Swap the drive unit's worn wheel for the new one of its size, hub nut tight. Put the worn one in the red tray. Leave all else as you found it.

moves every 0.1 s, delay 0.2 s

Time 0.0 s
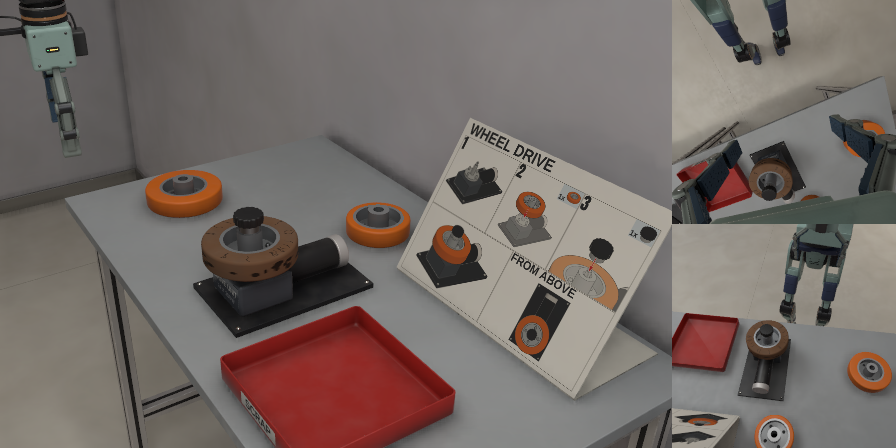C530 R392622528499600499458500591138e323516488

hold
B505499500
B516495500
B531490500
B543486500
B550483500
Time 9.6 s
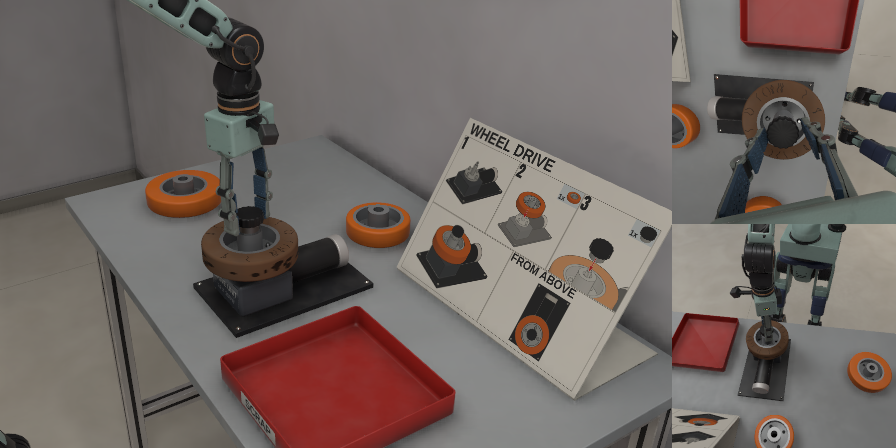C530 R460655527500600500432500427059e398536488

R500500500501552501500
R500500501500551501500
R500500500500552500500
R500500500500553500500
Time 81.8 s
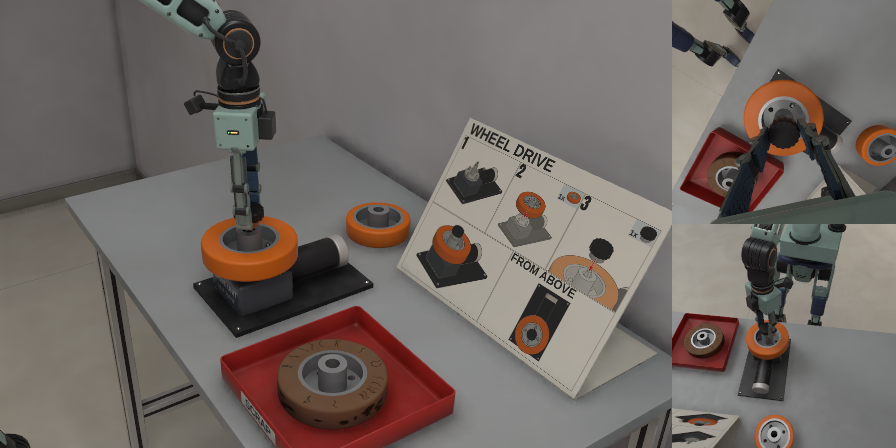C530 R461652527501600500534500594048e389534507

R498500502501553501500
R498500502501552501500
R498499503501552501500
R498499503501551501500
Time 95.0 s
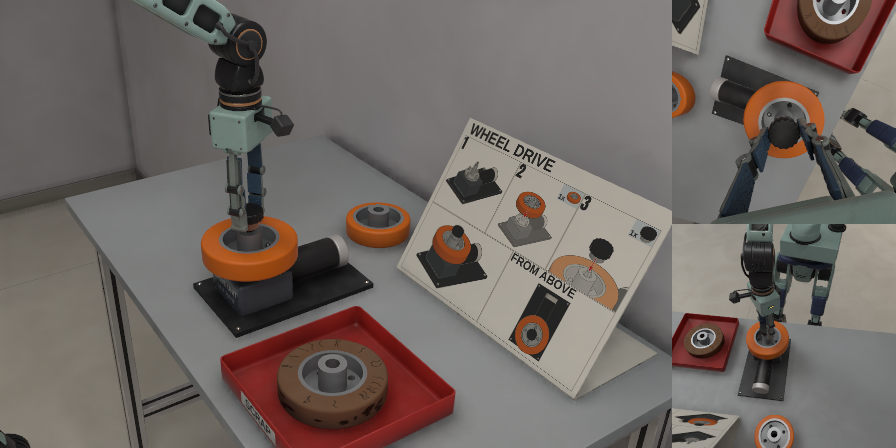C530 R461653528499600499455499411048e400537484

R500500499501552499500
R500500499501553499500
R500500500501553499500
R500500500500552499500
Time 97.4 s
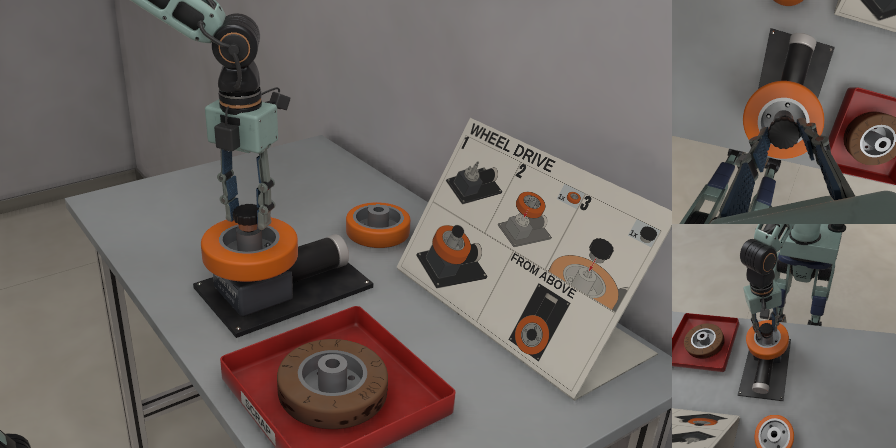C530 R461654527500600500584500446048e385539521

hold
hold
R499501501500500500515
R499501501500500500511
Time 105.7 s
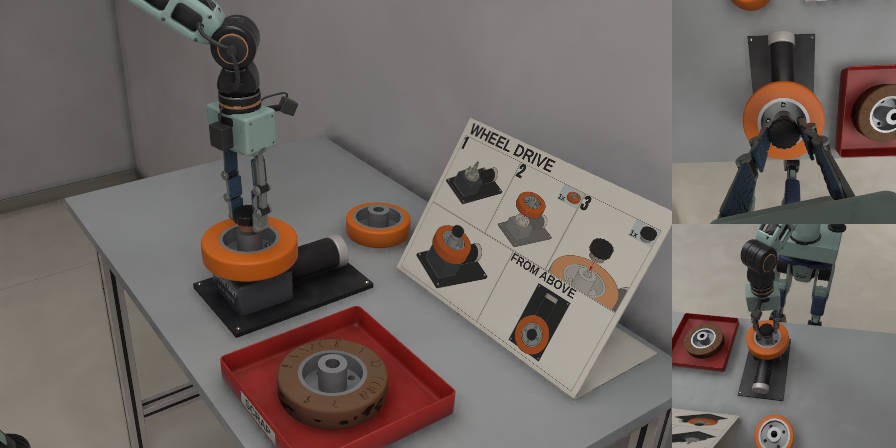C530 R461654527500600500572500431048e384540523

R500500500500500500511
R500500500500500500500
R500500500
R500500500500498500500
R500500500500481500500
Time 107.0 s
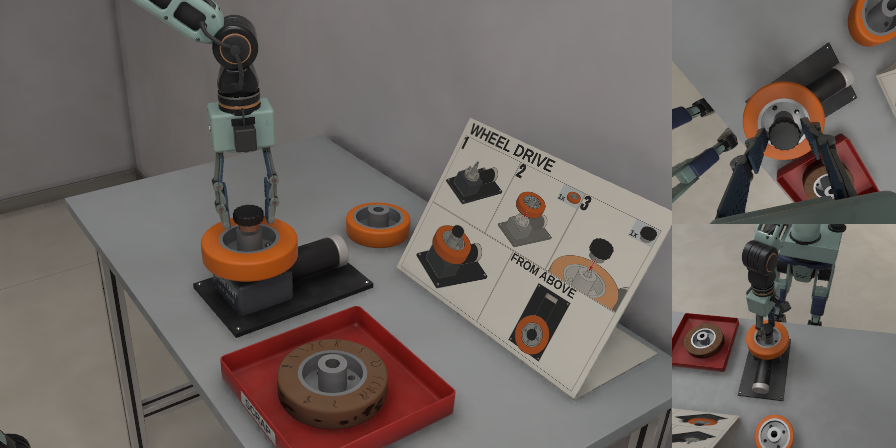C530 R461654527501600500594500534059e387536514

R500499500499447500500
R501499500499448500500
R500500500500448500500
R500500499500447500500
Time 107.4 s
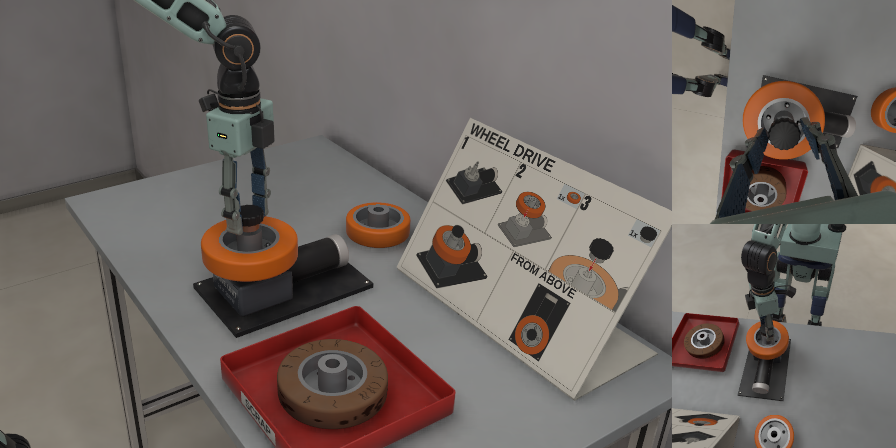C530 R461654527500600500531500595059e391535506

R500500499500448500500
R500500500499448500500
R500501500499447500500
R500500500500448500500
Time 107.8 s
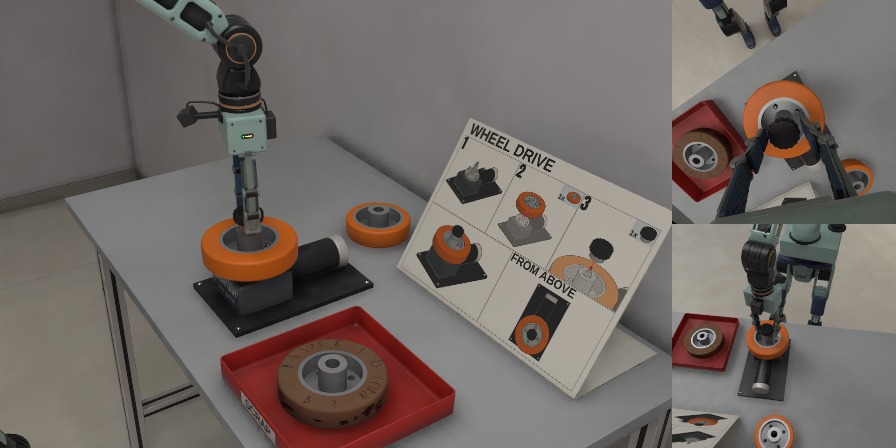C530 R461654527500600500462500593059e393534501

R500500500500448500500
R500500500500448500500
R500501500499448500500
R500500499499447500500
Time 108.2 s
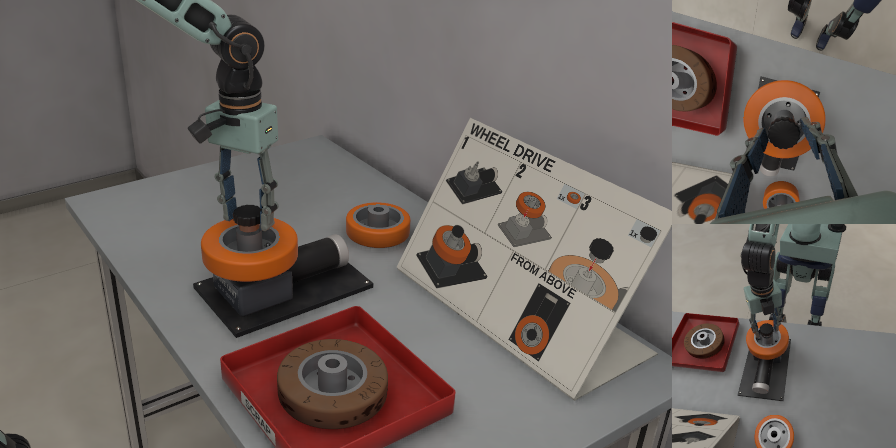C530 R461654527500600500404500527059e396535494

R500500500500448500500
R500500500500449500500
R500500500500448500500
R500500500499447500500
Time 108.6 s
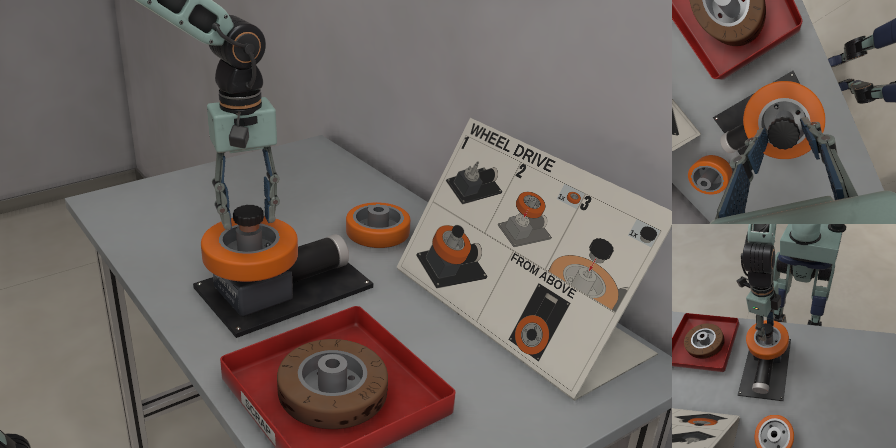C530 R461654527500600500414500450059e398536488

R500501499499447500500
R500500500500447500500
R500500500500449500500
R500500500500467500500
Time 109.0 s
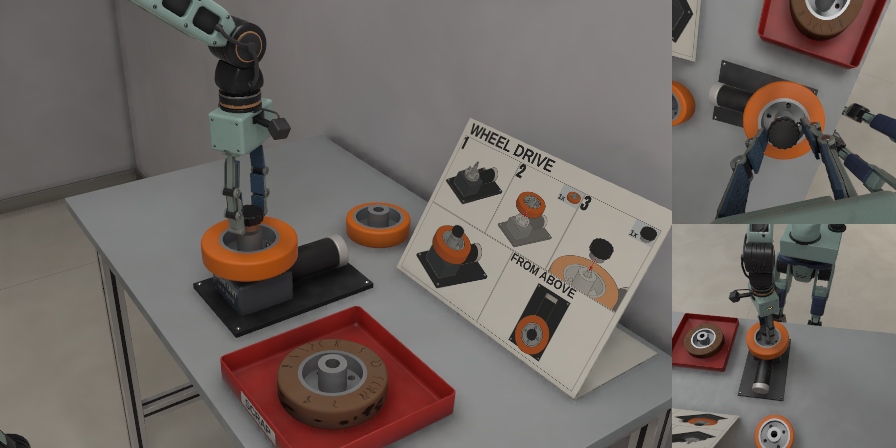C530 R461654527500600499477499403059e401538482

R500500500500487500500
hold
R500501500500501500479
R500501500500501500500
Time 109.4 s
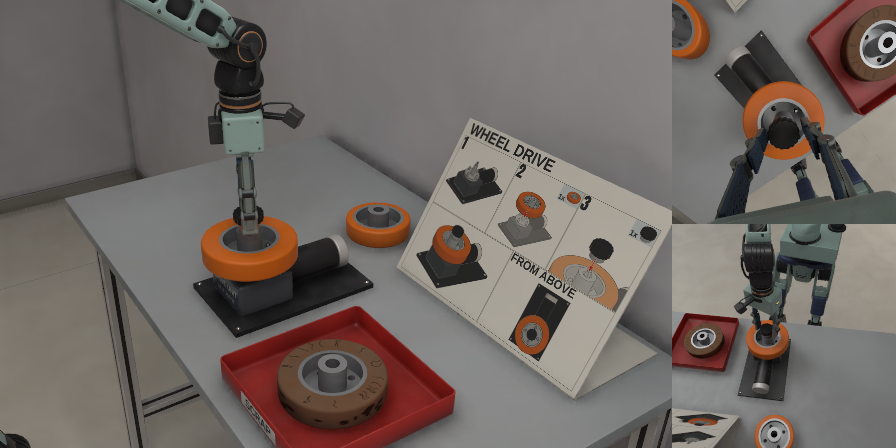C530 R461654527500600500518500402059e402539479

hold
hold
hold
hold
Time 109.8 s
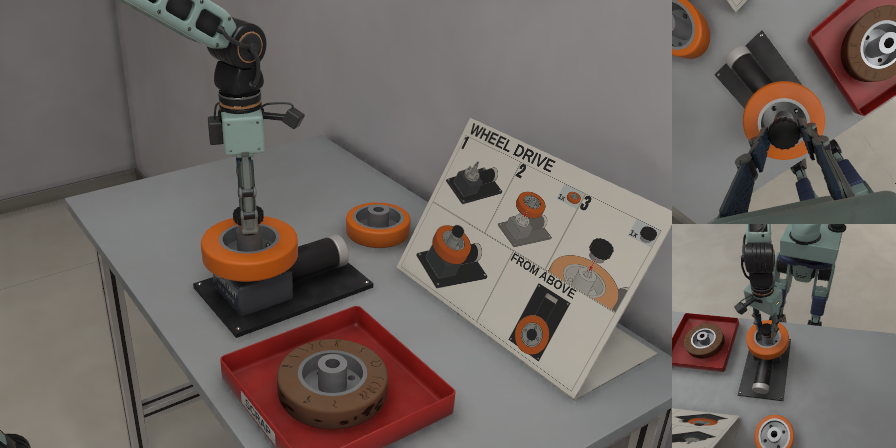C530 R461654528500600500518500402048e402539479

hold
hold
R500500499500522500500
R500500499500545500500
R500500500501552500500
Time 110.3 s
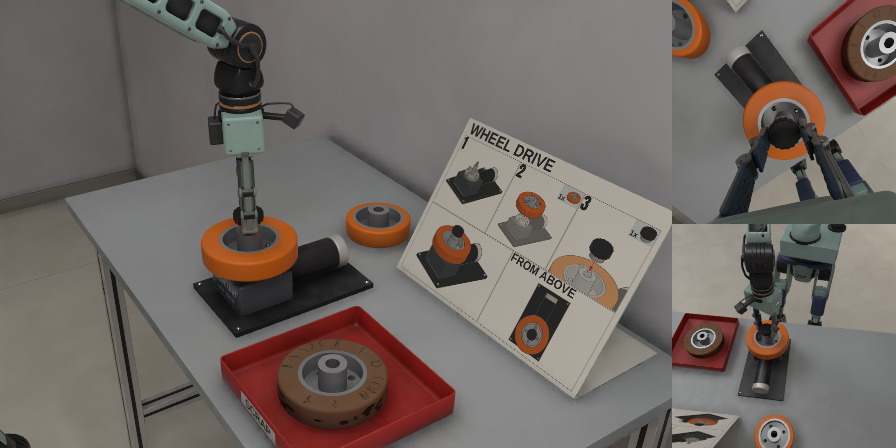C530 R461654528500600500513500401048e402538481

R500500500501553500500
R500500500501553500500
R500499500501553499500
R500499500501552499500
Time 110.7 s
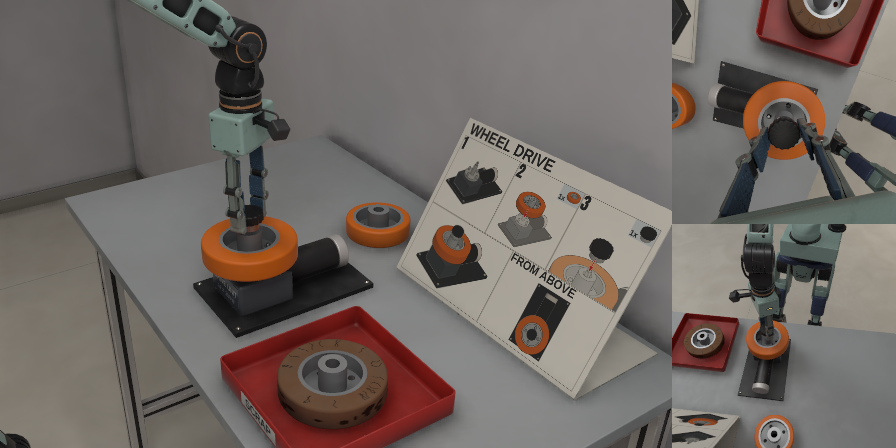C530 R461654528499600499447499415048e400537485

R500499500501552499500
R500499500501553499500
R499499500501553499500
R499499500500552499500
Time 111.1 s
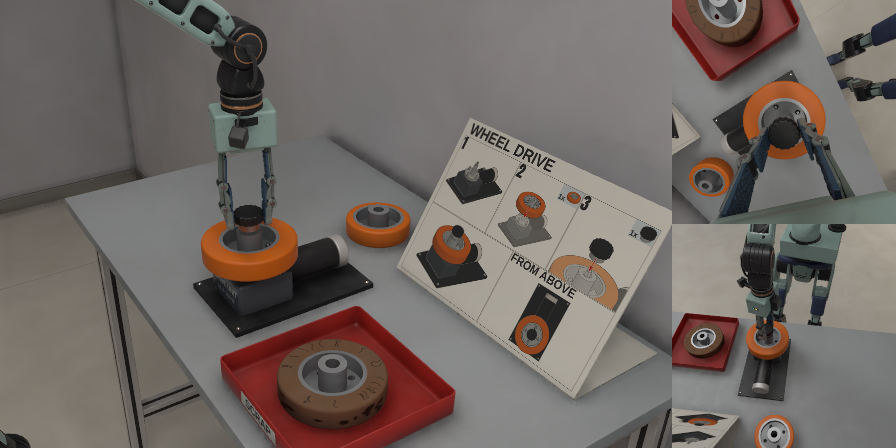C530 R461654527499600500402499479048e397535491

R499499500500553499500
R499499500500553500500
R499499500500552500500
R499499500500552500500
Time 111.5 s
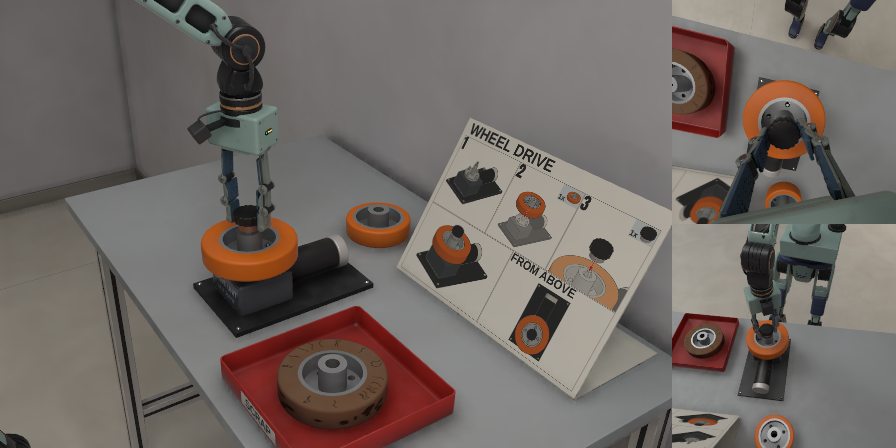C530 R461654527500600500418499557048e395534497

R499499500500552500500
R499499501501553500500
R499500501501553500500
R499500501501552500500
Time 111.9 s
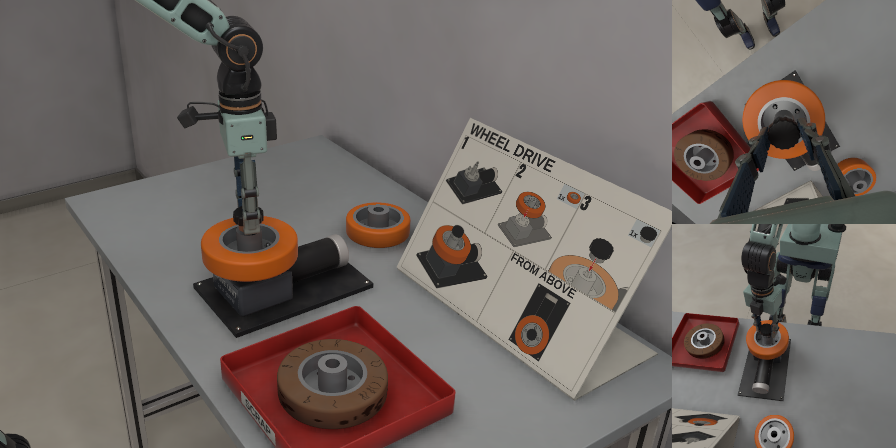C530 R461655527500600500494500600048e391535505

R499500501501553500500
R499500501501552500500
R499500501501552500500
R499500501501553500500
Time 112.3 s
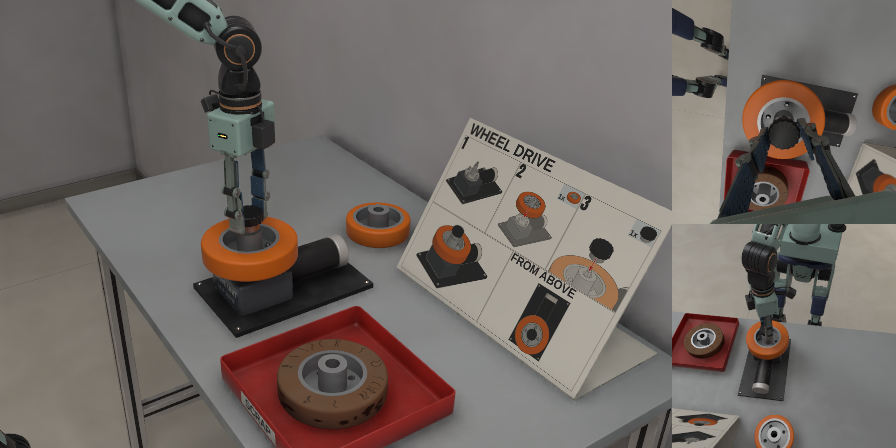C530 R461655527500600499568501574048e389536511

R499500501501552500500
R499500501501553499500
R499500501501553499500
R499500501501552500500e493506518
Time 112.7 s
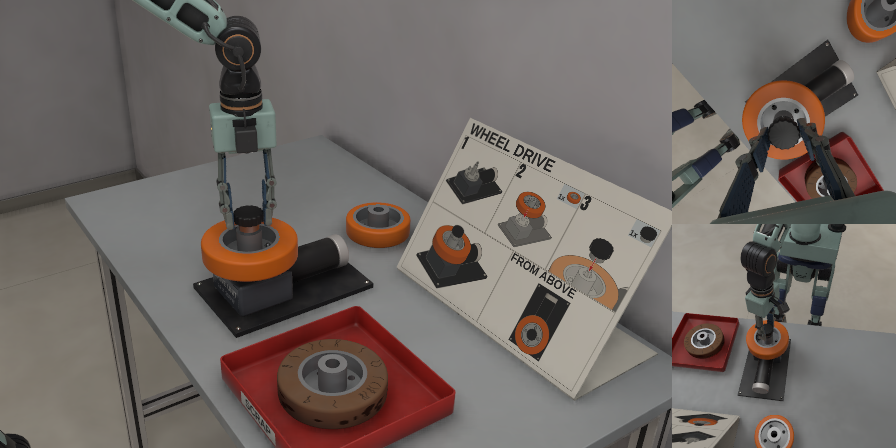C530 R461655527500600499600500502048e387538517

R499500501500548500500
R499500501500530500500
R499500501500510500500
hold
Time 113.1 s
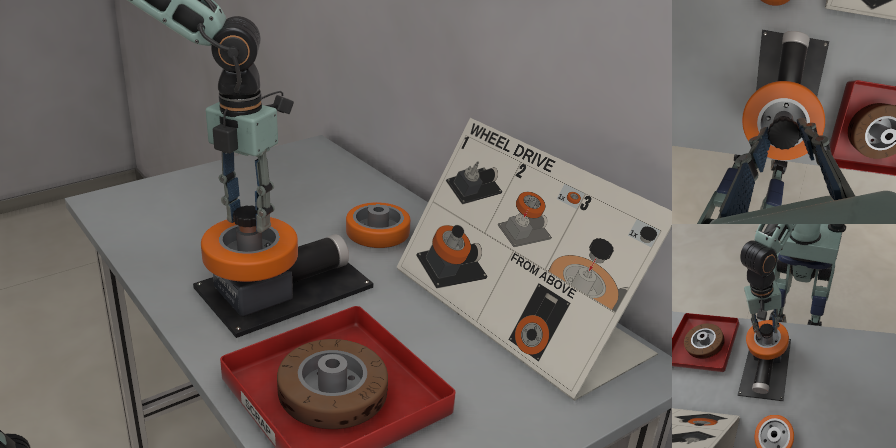C530 R461655527500600500576500434048e385540523

hold
R499500501500499500514
R499500501500499500511
hold
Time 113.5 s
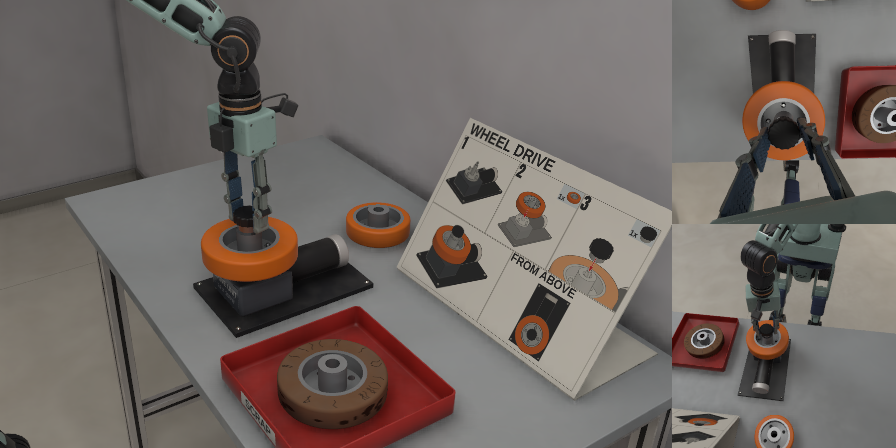C530 R461655527500600500573500432049e385540524

hold
R500500499500496500500
R500500500500478500500
R500500500500458500500
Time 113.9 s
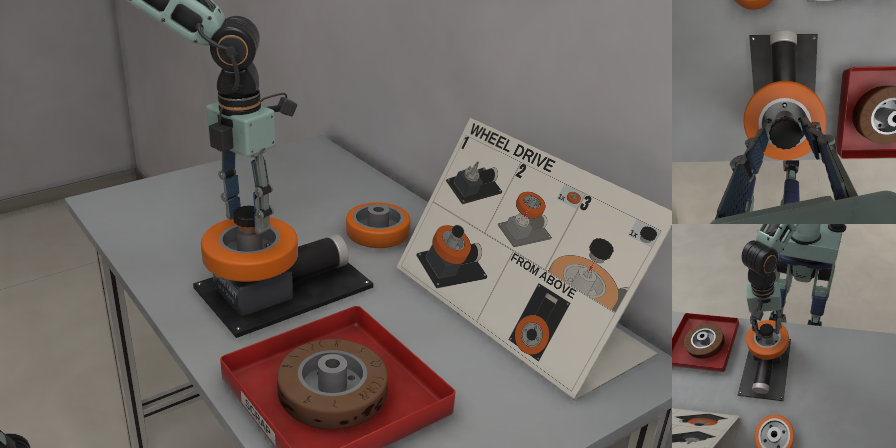C530 R461655527500600500574500433059e384540524

R501500500499449500500
R501500499499448500500
R500499500500448500500
R500499500500447500500
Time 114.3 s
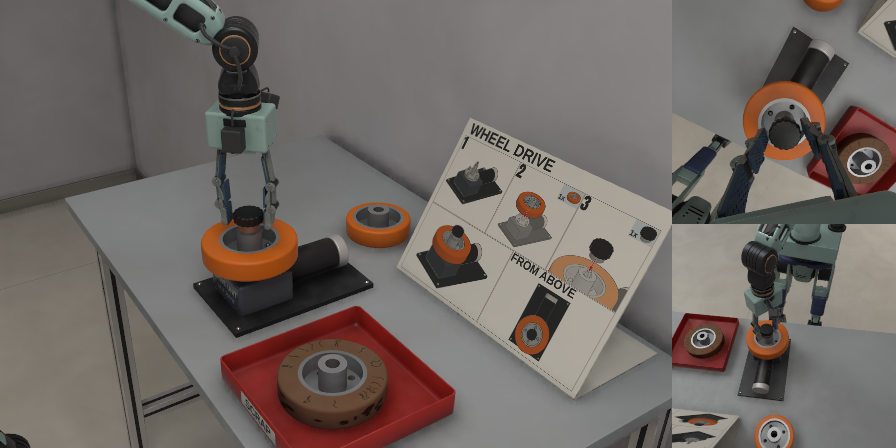C530 R461655527500600499600500498059e387538518

R500500500500447499500
R500500500500448500500
R500500499500448500500
R501500499500448500500
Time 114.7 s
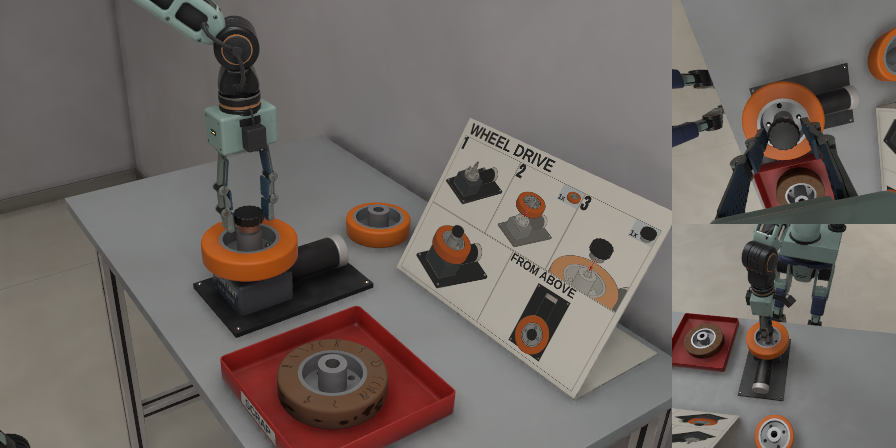C530 R461655527500600500577500564059e388536512

R500500500499448500500
R500500500499447500500
R500500500500448500500
R500500500500448500500
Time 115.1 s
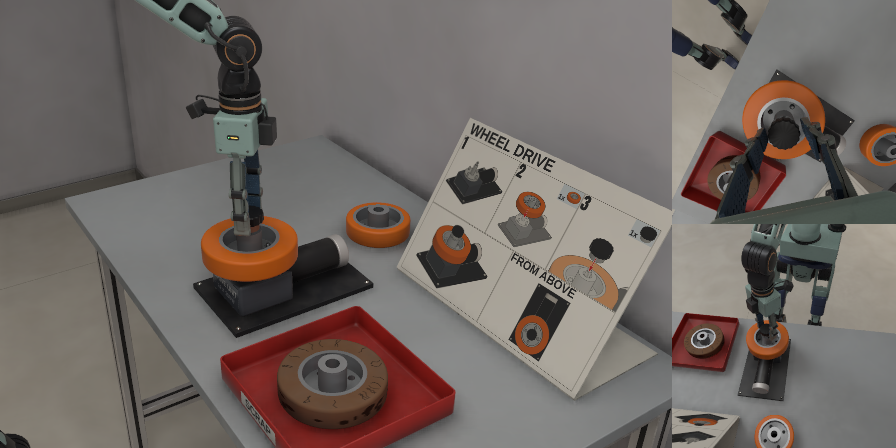C530 R461655527500600500497500600059e392535505

R499500500500448500500
R500500500500448500500
R500500499499448500500
R500500499499448500500
